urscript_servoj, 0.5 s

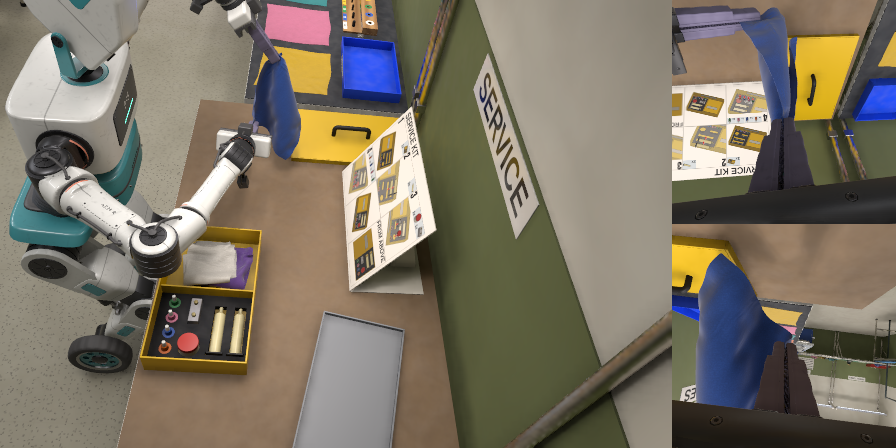R joints 95 43 -95 112 -55 25 -35, 446 68 166, 11 91 -40, -99 13 0, 2. L joints 146 24 -103 90 -71 90 -112, 490 107 364, 55 6 -83, -11 99 0, 2. Torso joints 239. Base. Camera 494 -1046 1131, 13 63 -77, 99 -5 13
servoj([1.6599, 0.7508, -1.6566, 1.9543, -0.9623, 0.4368, -0.6126]) # right
rq_move(251) # right
servoj([2.5480, 0.4232, -1.7949, 1.5701, -1.2363, 1.5720, -1.9492]) # left
rq_move(251) # left
set_torso([0.239])
set_base([0.000, 0.000, 0.0000])

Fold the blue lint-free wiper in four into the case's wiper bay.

servoj([1.7981, 0.7971, -1.6495, 1.9263, -0.9373, 0.6880, -0.5493]) # right
rq_move(255) # right
servoj([2.5388, 0.2855, -1.8352, 1.3773, -1.1497, 1.7224, -1.7680]) # left
rq_move(255) # left
set_base([0.000, 0.000, 0.0002])
